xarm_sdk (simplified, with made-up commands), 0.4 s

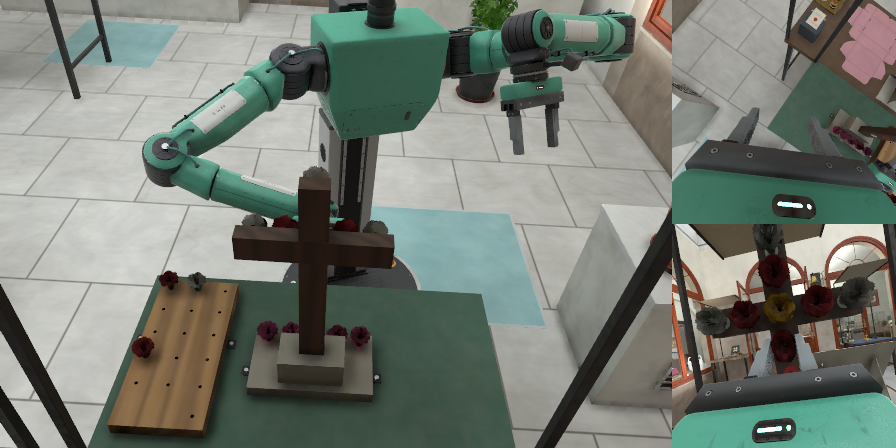R 620 -337 1140, 85 -31 42, -34 -94 0, 33. L 630 100 1304, 50 4 -86, 9 -100 0, 72. Base. Camera 1352 -563 1845, -72 26 -65, 31 95 4
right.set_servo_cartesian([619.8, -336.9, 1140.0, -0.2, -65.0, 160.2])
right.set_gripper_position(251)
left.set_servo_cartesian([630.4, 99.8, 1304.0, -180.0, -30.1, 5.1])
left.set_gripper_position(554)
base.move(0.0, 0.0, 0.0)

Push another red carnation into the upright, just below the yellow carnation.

right.set_servo_cartesian([630.9, -341.7, 1139.9, -0.2, -65.1, 160.1])
right.set_gripper_position(199)
left.set_servo_cartesian([632.5, 99.5, 1302.8, -179.9, -30.0, 5.0])
base.move(-0.2, 0.0, 0.0)
